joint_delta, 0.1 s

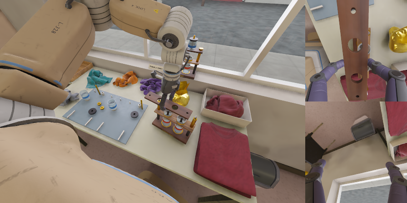R joints -25 133 37 103 -67 16 61, 460 -431 371, 40 -10 -91, 26 97 0, 126, tips 0 -74 146, 0 74 147. L joints 118 21 -116 99 -70 21 -11, 407 193 231, 0 -1 -100, 100 3 0, 43, tips 0 30 146, 0 -30 146. Torso joints 437. Base. Head 36 48. Camera 91 45 626, 54 39 -74, 59 -81 0

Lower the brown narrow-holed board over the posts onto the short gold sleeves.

Rt500500500i500500500 L485456495440504507485485t500478493i500532489 B500500500 E500500
